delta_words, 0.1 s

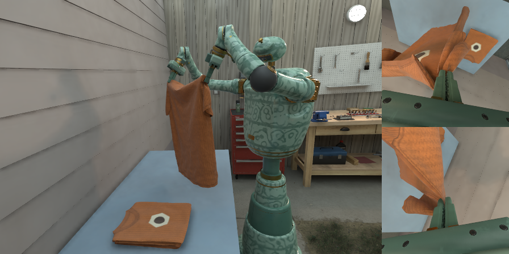R -137 35 1322, -50 82 -28, -67 -57 -48, 2. L 75 30 987, -43 87 25, -9 23 -97, 3. Base. Camera 723, -2 25 97, 100 7 0

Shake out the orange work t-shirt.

R left 16 down 3 near 15 tipaway 3 ccw 4 tipleft 2 close 2 L right 8 down 3 tipaway 3 ccw 3 tipright 2 close 3 B500500500
